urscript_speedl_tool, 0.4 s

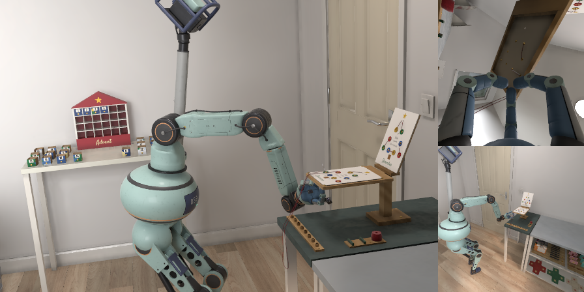R 325 593 1747, 31 -51 -80, -18 -86 48, 10, tips 0 -14 132, 11 6 132, -11 7 132. Base. Camera 1517, -2 24 97, 100 7 0

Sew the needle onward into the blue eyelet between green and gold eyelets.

speedl(in_tool([-0.006, -0.004, 0.081, -0.40, -0.02, -0.03]), a=5)
rq_move(235)
set_thumb([0.000, 0.005, -0.002])
set_index([0.000, -0.002, 0.000])
set_middle([0.000, -0.002, 0.000])
set_base([0.000, 0.000, 0.000])
